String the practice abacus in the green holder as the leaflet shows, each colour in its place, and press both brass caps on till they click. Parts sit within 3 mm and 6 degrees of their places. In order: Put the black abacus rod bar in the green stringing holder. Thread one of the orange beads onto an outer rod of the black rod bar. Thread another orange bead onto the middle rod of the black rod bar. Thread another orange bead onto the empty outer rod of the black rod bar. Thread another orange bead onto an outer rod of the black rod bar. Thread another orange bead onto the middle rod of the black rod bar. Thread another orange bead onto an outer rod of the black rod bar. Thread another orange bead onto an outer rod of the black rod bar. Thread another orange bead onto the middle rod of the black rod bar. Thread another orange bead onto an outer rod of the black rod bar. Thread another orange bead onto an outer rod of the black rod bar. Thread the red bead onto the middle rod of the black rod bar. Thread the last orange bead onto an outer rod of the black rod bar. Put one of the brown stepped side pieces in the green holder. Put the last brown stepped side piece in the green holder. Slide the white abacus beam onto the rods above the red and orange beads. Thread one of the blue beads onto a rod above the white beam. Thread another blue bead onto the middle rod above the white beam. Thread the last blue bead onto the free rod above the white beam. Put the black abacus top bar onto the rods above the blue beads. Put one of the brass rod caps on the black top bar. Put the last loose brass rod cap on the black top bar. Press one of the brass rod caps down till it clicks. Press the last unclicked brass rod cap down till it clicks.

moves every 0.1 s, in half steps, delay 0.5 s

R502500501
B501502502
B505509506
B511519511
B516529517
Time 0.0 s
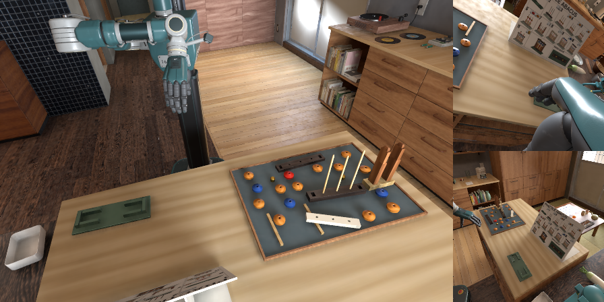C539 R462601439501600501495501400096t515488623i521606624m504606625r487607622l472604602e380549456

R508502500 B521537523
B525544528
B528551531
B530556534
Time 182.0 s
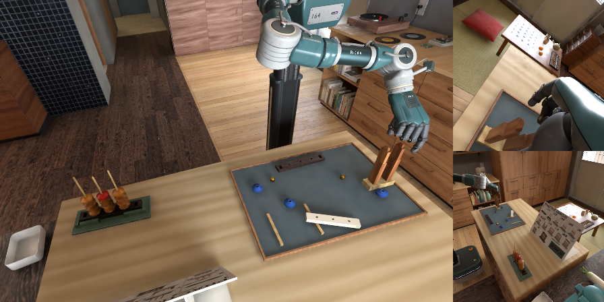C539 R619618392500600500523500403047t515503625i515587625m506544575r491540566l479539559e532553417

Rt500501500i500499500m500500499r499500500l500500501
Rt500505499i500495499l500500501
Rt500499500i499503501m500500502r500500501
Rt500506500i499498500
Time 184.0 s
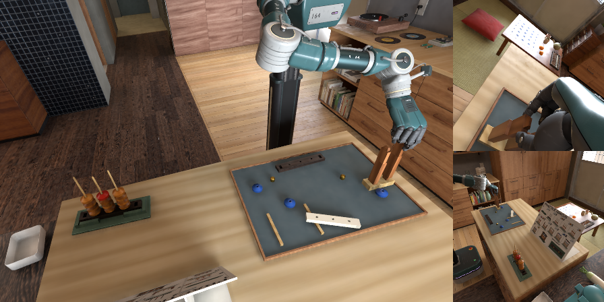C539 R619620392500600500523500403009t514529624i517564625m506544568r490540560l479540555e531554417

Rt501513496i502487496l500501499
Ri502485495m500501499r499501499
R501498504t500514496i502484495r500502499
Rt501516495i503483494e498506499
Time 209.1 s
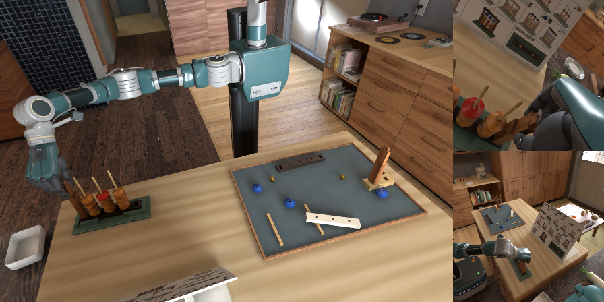C539 R384627367504600501522500402014t515526625i515565626m507545565r490543558l478540553e407593464

Rm500499507r499500503
Rr500500502l500499504
Rr500500502
Rr500500502
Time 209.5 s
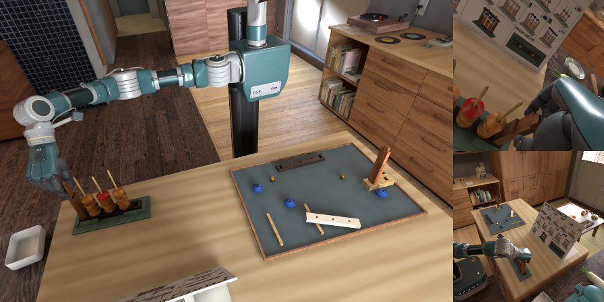C539 R384627367504600501522500402019t515523625i515569626m507545565r490542559l478540553e407593463

Rm499500501l501500501
R501490504t500501500r500499501
R501476504m500500501
R503458503r500499501
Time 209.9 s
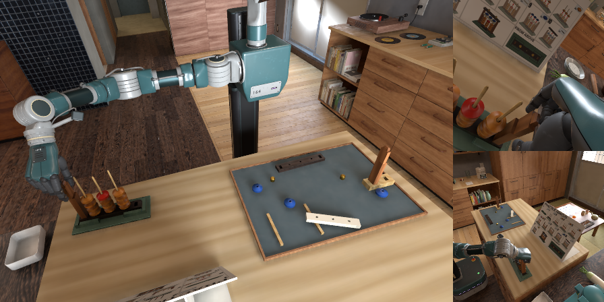C539 R384627367504600501522500402027t515518625i515575626m507544573r490541563l478539558e407593463

R502440501
R502438501
R503450503
R503468503
R501484504
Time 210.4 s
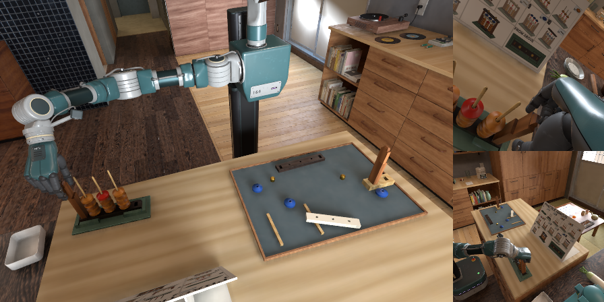C539 R384625368504600501522500402026t515518625i515575626m506544574r490541565l479539559e407593463

hold
hold
hold
hold
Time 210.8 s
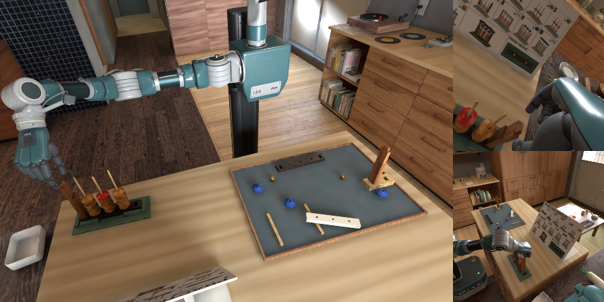C539 R384614367505600501522500402026t515519625i515576626m506544574r490540566l479539560e408593459

hold
Re499494498
Re501488502
Re499484502
R502500501e499482504
Re499480504
Re498476507
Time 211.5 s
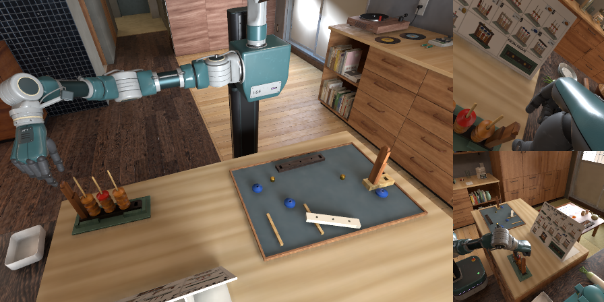C539 R384612367504600501522500402026t515518625i515576626m506544574r490540566l479539560e409593458

Re498474507
R503498503e498470509
Re498466507
Re498464507
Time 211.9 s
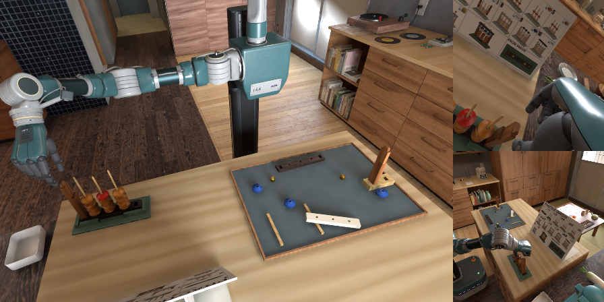C539 R384612367504600501522500402026t515518625i515576626m506544574r490540566l479539560e408590459

Re497464505
Re499464504
R502498501e499464502
Re500464500
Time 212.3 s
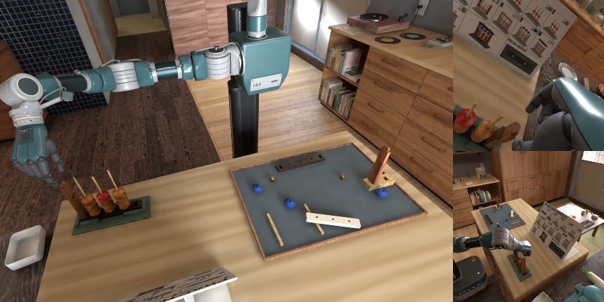C539 R384612367504600501522500402026t515519625i515576626m506544574r490540566l479539560e408585462

Re500464500
Re499464498
Re501464498
Re500466494
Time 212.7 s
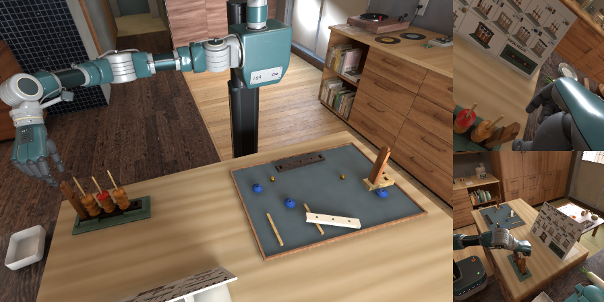C539 R384612367505600501522500402026t515519625i515576626m506544574r490540566l479539560e407577464

Re500470494
R502498501e502472493
Re500474492
Re502472491
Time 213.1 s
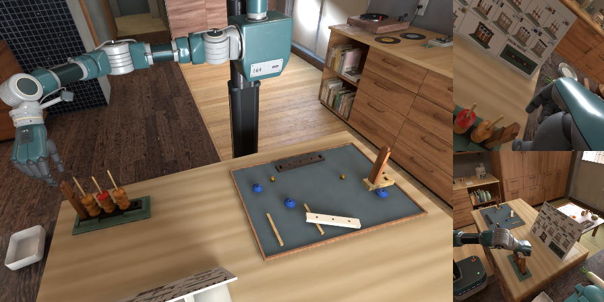C539 R384612367505600501522500402026t515518625i515576626m506544574r490540566l479539560e407569465

Re502470491
Re502470491
Re503470489
Re503470489
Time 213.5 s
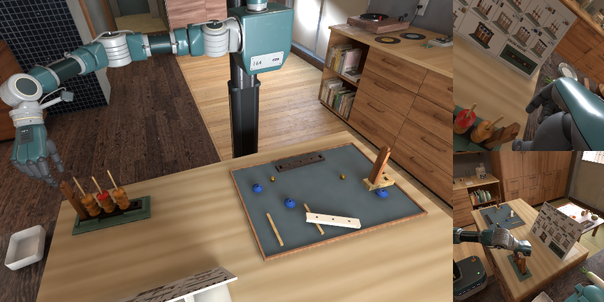C539 R384612367505600501522500402026t515518625i515576626m506544574r490540566l479539560e406562465

Re503472487
Re503474487
Re503474487
Re505474486
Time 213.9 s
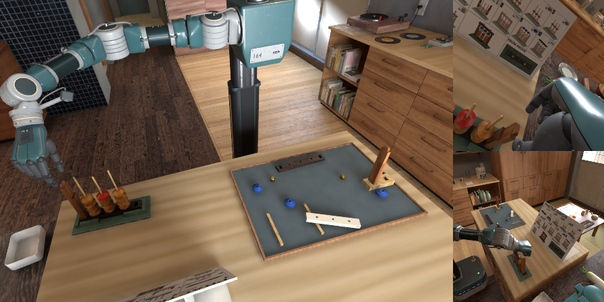C539 R384612367505600501522500402026t515519625i515576626m506544574r490540566l479539560e407556465

Re502474485
R502498501e504476484
Re505476482
Re505474482
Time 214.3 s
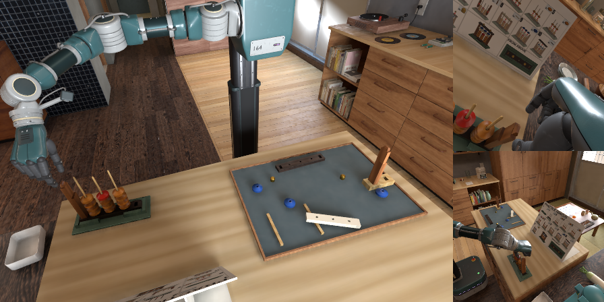C539 R384612367505600501522500402026t515519625i515576626m506544574r490540566l479539560e407549464

Re505472482
Re505472482
Re507476479
R503496503e505482482
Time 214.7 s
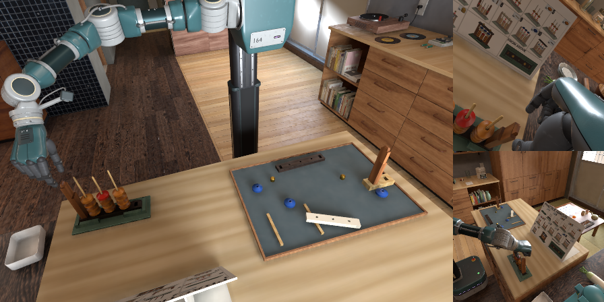C539 R384612367505600501522500403026t515518625i515576626m506544574r490540566l479539560e407543462

Re504488484
Re505492486
hold
Re503498489
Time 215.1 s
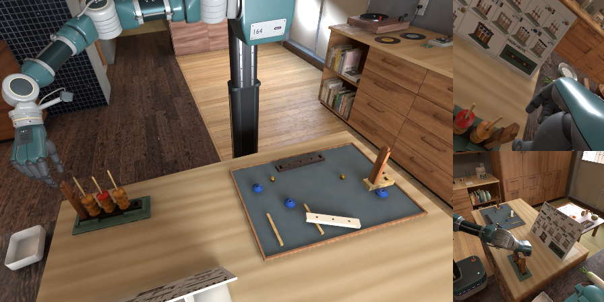C539 R384612367505600501522499403026t515518625i515576626m506544574r490540566l479539560e408537460

hold
hold
hold
hold
